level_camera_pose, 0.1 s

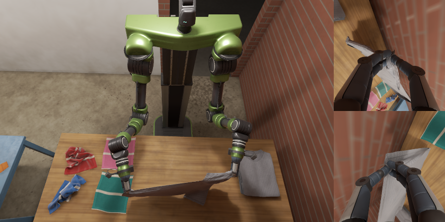R -195 970 52, 6 74 -67, -37 64 68, 0, tips 0 -7 146, 12 4 147, -12 5 148. L 342 931 128, 0 74 -67, -41 -61 -68, 0, tips 0 10 146, 12 -4 147, -12 -4 147. Base. Camera 2293, 0 89 46, 100 0 0
R451743263506574433463564568000t500500500i500500500m500500500 L586733282500574433459439432000t500500500i500500500m500500500 B500500500

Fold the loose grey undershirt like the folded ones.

Rt500529482i500477488m500474486 L586732282501574433459439433000t500470482i500522487m500523486
